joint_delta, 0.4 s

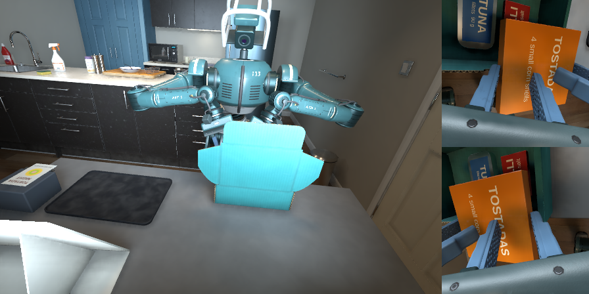R joints 77 37 -75 117 75 -77 75, 431 -39 126, 23 37 -90, 10 -93 -36, 38. L joints 75 41 -74 121 74 -74 75, 423 48 125, 24 -40 -88, -10 -92 39, 38. Torso joints 336. Base. Camera 1091 -21 477, -89 -5 -46, -9 99 5

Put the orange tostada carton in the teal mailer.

R498499502500499507500498 L498499501500502507497498 B495517500
